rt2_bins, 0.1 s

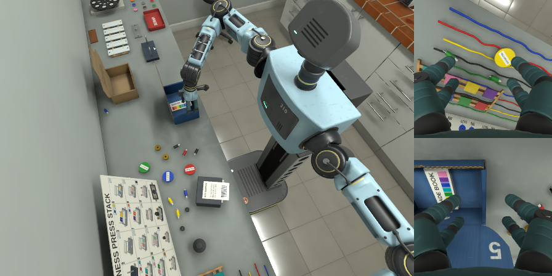R 363 -306 990, 14 0 -99, 1 100 0, 59, tips 18 -37 131, 19 38 131, -19 37 131, -19 -37 131. L 346 560 986, 2 -1 -100, -41 91 -2, 75, tips 19 46 131, 19 -45 131, -19 -45 131, -19 46 131. Base. Camera 477 326 1883, -14 -43 -89, -94 34 -2

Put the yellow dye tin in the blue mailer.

0 128 128 128 128 128 128 120 128 128 128 128 128 128 128 128 128 128 128 128 127 135 117 128 129 131 83 128 128 128 128 128 128 128 128 128 128 128 128 128 128 128
